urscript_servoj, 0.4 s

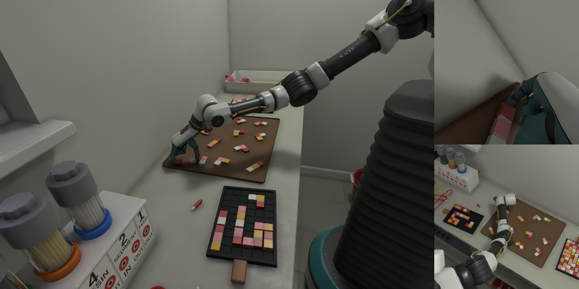R joints 32 40 48 26 -49 11, 510 -644 21, 1 -1 -100, 83 -56 1, 46, tips 15 4 124, 15 86 125, 7 44 70, -10 40 63, -21 40 57. Torso joints 364. Base. Camera 888 -28 526, -56 -63 -53, -72 69 -7
servoj([0.5620, 0.6949, 0.8459, 0.4539, -0.8623, 0.1992])
rq_move(134)
set_thumb([0.015, 0.004, 0.124])
set_index([0.015, 0.086, 0.125])
set_middle([0.007, 0.044, 0.070])
set_ring([-0.010, 0.040, 0.063])
set_little([-0.021, 0.040, 0.057])
set_torso([0.364])
set_base([0.000, 0.000, 0.0000])

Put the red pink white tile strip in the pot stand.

servoj([0.5099, 0.7169, 1.0036, 0.4302, -0.9669, 0.3004])
rq_move(173)
set_thumb([0.015, 0.017, 0.124])
set_index([0.015, 0.074, 0.125])
set_middle([0.007, 0.044, 0.066])
set_ring([-0.010, 0.040, 0.059])
set_little([-0.021, 0.040, 0.055])
set_base([0.000, 0.000, 0.0002])
